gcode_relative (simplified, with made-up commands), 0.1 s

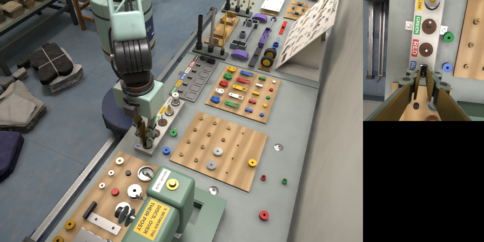R 474 -606 844, 0 0 -100, 100 -2 0, 13. Base. Camera 817 -1062 1590, -27 59 -76, 91 42 0

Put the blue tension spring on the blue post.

G91 G1 X0.0 Y0.0 Z0.0 A0.0 B0.0 C0.0 S28.6
